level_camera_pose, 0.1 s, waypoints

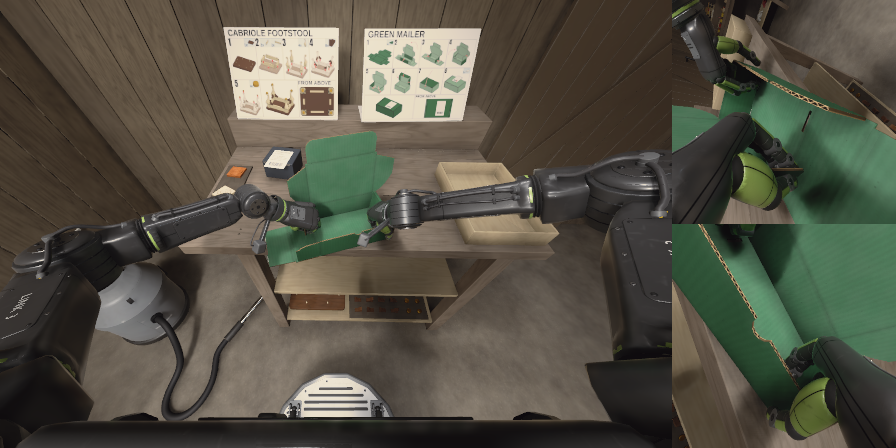R 142 521 429, 32 94 12, -48 5 87, 31, tips 15 24 124, 23 69 126, 7 71 125, -10 41 66, -21 39 60. L -83 531 444, 2 90 44, -100 0 3, 0, tips 14 -33 124, 22 -44 123, 5 -46 122, -10 -44 56, -22 -42 51. Base. Head 0 49. Camera 1410, 0 75 66, 100 0 0
R536630357532594512452505587031t500500500i500500500m500500500r500500500l500500500 L479633361502590544400500503000t500500500i500500500m500500500r500500500l500500500 B500500500 E500500

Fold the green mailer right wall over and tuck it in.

R536632357532594509453507588031t500501500i500499500m499499500r500499501 L479636360502591541400500505000t507460478i495516491m499512492r500501501l501501500 B500500499 E501496
